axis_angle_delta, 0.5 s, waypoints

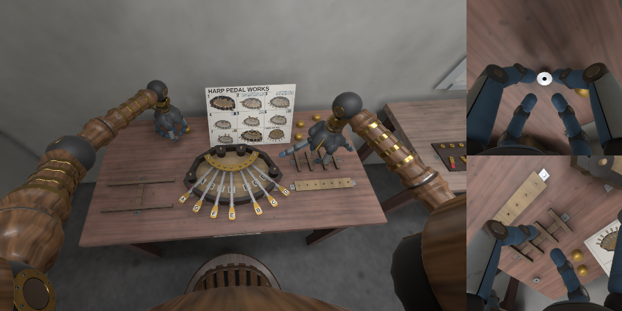R 553 -382 179, 2 1 -100, 100 2 2, 38, tips 0 -29 179, 143 0 160, 0 28 179, -146 0 158. L 802 245 52, -2 0 -100, 99 17 -2, 43, tips 0 31 179, 31 0 179, 0 -31 178, -31 0 179. Base. Head -4 58. Camera 108 -8 933, 52 -4 -85, -8 -100 0

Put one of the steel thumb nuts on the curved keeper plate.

right position: -0.4 -11.9 2.0; rotation: -0.49 0.87 0.11 1.0; gripper: 3.8; thumb: 0.0 0.0 0.0; index: 0.4 0.0 -0.4; middle: 0.0 0.0 0.0; ring: 0.1 0.0 0.0
left position: 0.2 -0.1 -0.5; rotation: 0.42 -0.88 0.23 1.0; gripper: 4.3; thumb: 0.0 0.0 0.0; index: 0.0 0.0 0.0; middle: 0.0 0.0 0.0; ring: 0.0 0.0 0.0
base: 0.0 0.0 0.0
